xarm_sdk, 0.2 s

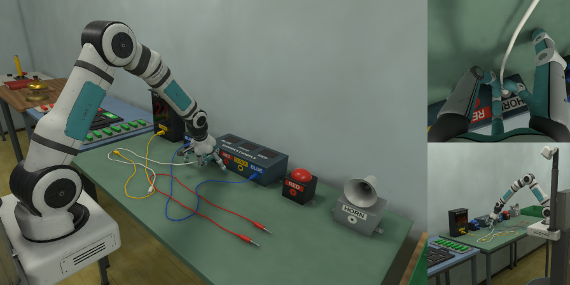R 672 108 26, 41 14 -90, 85 30 43, 1, tips 0 -3 131, 89 -29 145, 13 7 129, -7 3 132, -90 -29 145. Base. Camera -67 -647 582, 65 64 -41, 70 -71 2
arm.set_servo_cartesian([671.7, 107.9, 26.2, 154.5, 0.1, 109.2])
arm.set_gripper_position(6)
arm.move_thumb(0.0, -3.5, 131.5)
arm.move_index(89.3, -29.2, 145.3)
arm.move_middle(12.9, 7.1, 128.9)
arm.move_ring(-6.9, 2.8, 131.7)
arm.move_little(-89.5, -29.0, 144.7)
base.move(0.0, 0.0, 0.0)

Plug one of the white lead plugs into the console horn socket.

arm.set_servo_cartesian([679.9, 108.1, 27.6, 154.0, -0.1, 104.2])
arm.set_gripper_position(49)
arm.move_thumb(0.0, 18.5, 107.4)
arm.move_index(89.8, -29.0, 144.6)
arm.move_middle(-2.4, -3.6, 114.3)
arm.move_ring(8.7, -12.4, 111.0)
arm.move_little(-88.8, -29.1, 144.6)
base.move(0.1, 0.0, 0.0)
